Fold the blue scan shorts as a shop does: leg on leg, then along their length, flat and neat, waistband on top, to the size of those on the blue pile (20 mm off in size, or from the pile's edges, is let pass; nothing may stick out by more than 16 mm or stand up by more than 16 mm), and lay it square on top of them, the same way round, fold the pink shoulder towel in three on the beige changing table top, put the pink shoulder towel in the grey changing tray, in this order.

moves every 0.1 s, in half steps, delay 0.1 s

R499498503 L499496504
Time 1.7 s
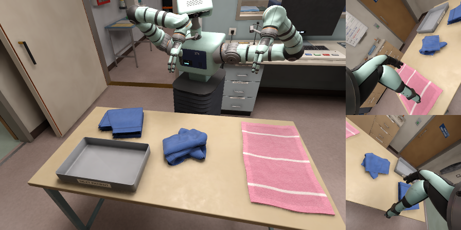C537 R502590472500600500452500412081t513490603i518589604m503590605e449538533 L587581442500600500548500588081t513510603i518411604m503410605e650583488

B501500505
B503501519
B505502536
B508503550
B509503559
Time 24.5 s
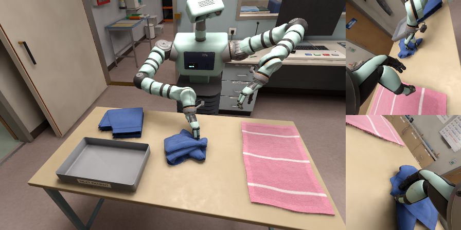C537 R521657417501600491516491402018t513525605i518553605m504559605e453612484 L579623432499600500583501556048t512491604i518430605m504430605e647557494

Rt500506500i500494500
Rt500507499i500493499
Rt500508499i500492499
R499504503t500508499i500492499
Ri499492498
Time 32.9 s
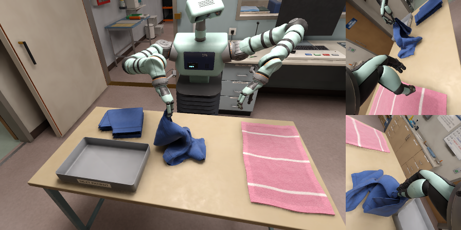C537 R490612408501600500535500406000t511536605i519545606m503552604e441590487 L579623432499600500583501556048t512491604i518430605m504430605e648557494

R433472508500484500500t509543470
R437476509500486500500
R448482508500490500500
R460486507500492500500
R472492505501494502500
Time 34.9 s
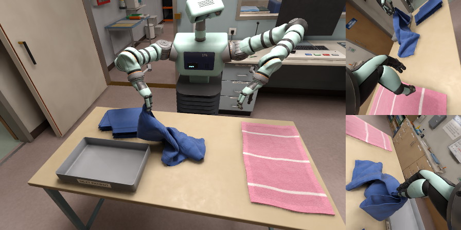C537 R470606409500600500548500412000t511537605i519545606m503552604e433589493 L579623432499600500583501556048t512491604i518430605m504430605e647557494

L518492498497498499500
L534486495493494498500
L548482492491492499500e521504523
L561482492490490501500e528508531
L568484493490488501500e537522534
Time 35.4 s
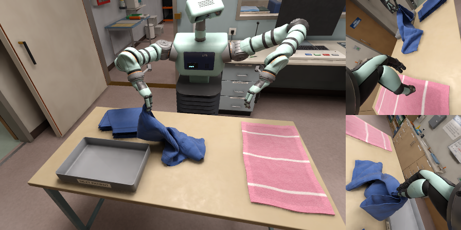C537 R470606409500600500548500412000t511537605i519545606m503552604e433589493 L588621429500600495580503560048t512491604i518430605m504430605e652559498

L571490497491488503500e542534536
L567500498490488508500e542546534
L553512501491492510500e541562528
L533526503493496511500e535576515
R499496503 L505536502496502514500e528590503
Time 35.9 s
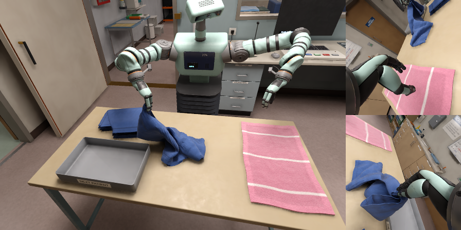C537 R470606409500600500548500412000t511537605i519545606m503552604e433589493 L605622428494599485573514566048t512491604i518430605m504430605e664572509

L475534494499504522500e515598482
Re505500496 L449524482502502529500e497604461
L423520474505504528500e478608438
L403528470512510521500
L381530474513518514500
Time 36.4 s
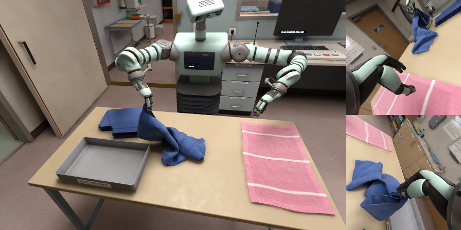C537 R471606410500600500548500412000t511537605i519545606m503552604e433589493 L591631423471595489571529564048t512491604i518430605m504430605e666599502

L361524485513524506500
L348516500510528499500e407538397
L341506513506532492500e398514400
L347500521502534487500e390498409
L358496530498532482500e390484422
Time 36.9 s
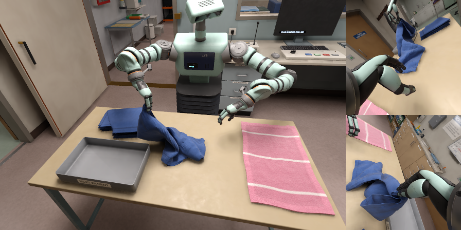C537 R470606409500600500548500412000t511537605i519545606m503552604e433589493 L551637421471596507586523546048t512491604i518430605m504430605e644613475

L375492535493530479500e395474435
L394492537490526478500e404468449
L414492534489522481500e415466462
L434492529490518482500e427468472
L451492523490512484500e443474482
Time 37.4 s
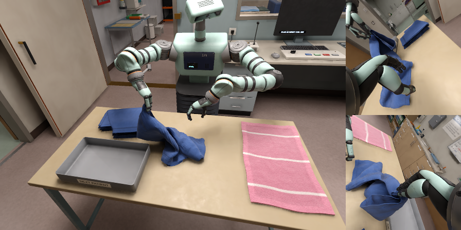C537 R470606409500600500548500412000t511537605i519545606m503552604e433589493 L521637430493600505598506521048t512491604i518430605m504430605e617605458

L468494517492508490500e460482488
L484494510494506496500
L496496506497502499500
hold
hold
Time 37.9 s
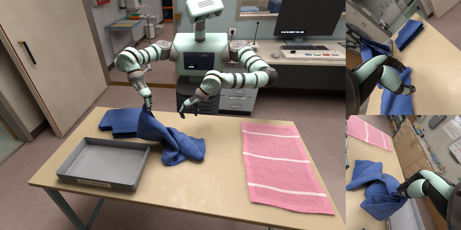C537 R470606409500600500548500412000t511537605i519545606m503552604e433589493 L515636433500600500599500515048t512491604i518430605m504430605e608600455

L503496501
hold
hold
L503498501
L504498501
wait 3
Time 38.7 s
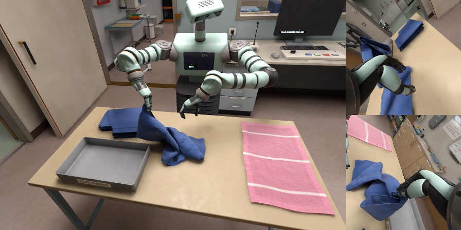C537 R470606409500600500548500412000t511537605i519545606m503552604e433589493 L516636432500600500599500516048t512491604i518430605m504430605e608600455

L502496499500498500500t501497500i500501500m500501500
L505496496500494500500t501489500i500506500m500503500
L507498491500488500500t501496500i500501500m500501500
L510498486498484501500t500501500i500501500m500501500
L514500480498478501500
L517502475499472503500
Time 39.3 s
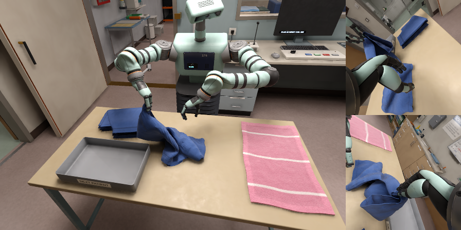C537 R470606409500600500548500412000t511537605i519545606m503552604e433589493 L517636430500600500597500524041t513486604i518433606m504432605e610600455

L518504473499468503500
L517506471498466501500
L515508471498466501500
L515512471499466503500
L515514471499466503500
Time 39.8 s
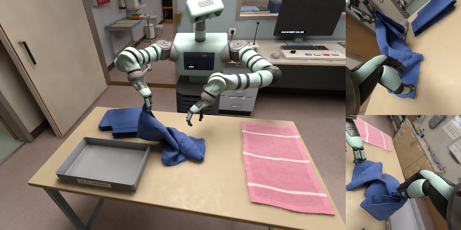C537 R470606409500600500548500412000t511537605i519545606m503552604e433589493 L521638421499600499586502552044t513489604i518433606m504432605e613599456

L514516474498464501500
L512518475496464501500
L512518475496466501500
L511520477498466501500
L511524477498466501500
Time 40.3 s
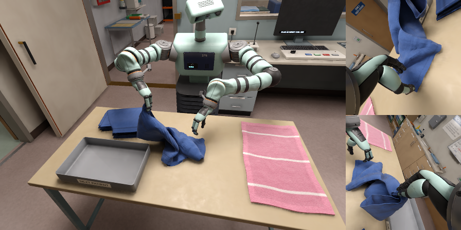C537 R470606409500600500548500412000t511537605i519545606m503552604e433589493 L525644413498600496564504577044t513489604i518433606m504432605e612601456

L510530480498468501500
L507536483498470501500
L506536487500476500500
L505530490500482500500
L502520495498488501500
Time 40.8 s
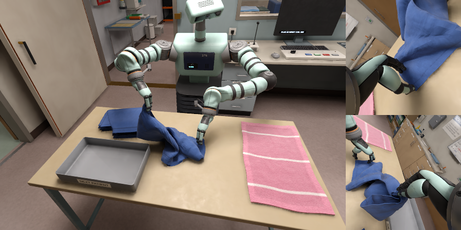C537 R470606409500600500548500412000t511537605i519545606m503552604e433589493 L527653407498600496539505592044t513489604i518433606m504432605e608606456

L502510499498494501500
L503502501500496500500
L501498502
hold
hold
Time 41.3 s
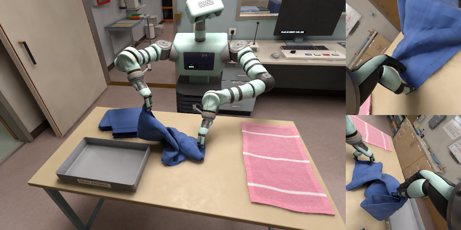C537 R470606409500600500548500412000t511537605i519545606m503552604e433589493 L527657406498600495532505594044t513489604i518433606m504432605e607608456

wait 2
L501498502
L501500502
L503500501
L503500501
L501500502
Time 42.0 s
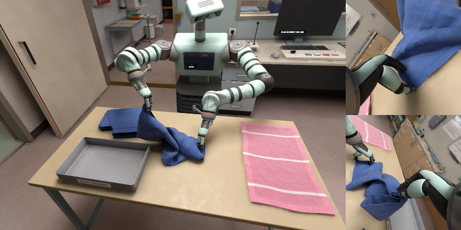C537 R470606409500600500548500412000t511537605i519545606m503552604e433589493 L527658406498600495532505594044t513489604i518433606m504432605e606608456

hold
L501500504
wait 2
L501500502i500499499
hold
Li500499500
Lm500501500
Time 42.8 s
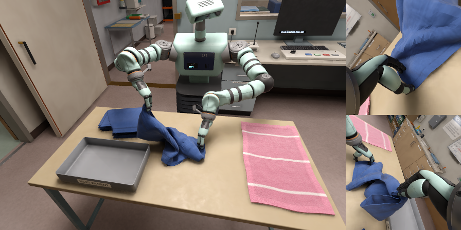C537 R470606409500600500548500412000t511537605i519545606m503552604e433589493 L527658406499600495532505594044t512489604i518432605m504432605e606609456

Lt500501501
hold
Lt500498500i500503500m500503500
Lt500495500i500505500m500505500
Li500505500
Li500505500m500505500
Lt500495500i500505500m500505500
Li500505500m500505500
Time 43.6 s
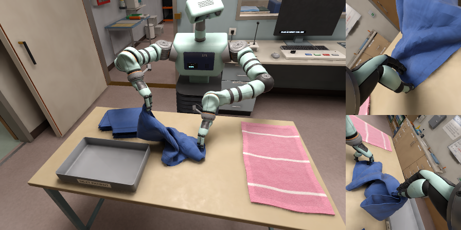C537 R470606410500600500548500412000t511537605i519545606m503552604e433589493 L527658406499600495532505594036t512485605i518437605m504437605e606608456

Lt500495500i500505500m500505500
L503502501t500495500i500505500m500505500
Lt501495500i500505500m500505500
L503500501t500495500i500505500m500505500
Lt500494500i500506500m500505500
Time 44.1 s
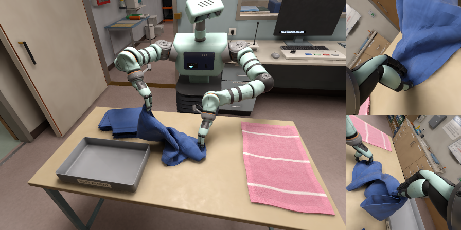C537 R470606410500600500548500412000t511537605i519545606m503552604e433589493 L527658406498600495532505594024t512480605i518443605m504445605e606609456

Lt500494500i500506500m500505500
L501502502t500494500i500506500m500505500
Lt500494500i500507500m500505500
Lt500494500i500507500m500505500
Lt500493499i500508499m500505499
